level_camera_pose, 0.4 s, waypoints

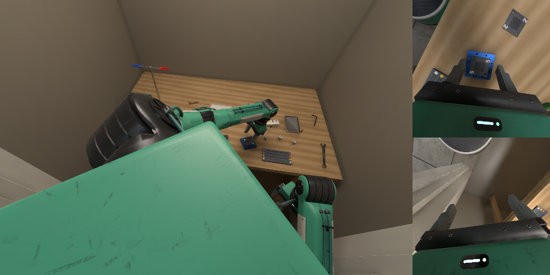R 287 665 158, 0 100 0, -48 0 88, 110. L 241 800 584, -26 96 -8, -26 1 97, 64. Camera 1682, 0 81 58, 100 0 0
R572666290500600500452500588110 L560700396474596492474501597064

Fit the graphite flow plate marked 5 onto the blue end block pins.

L560689396475596492474501596064
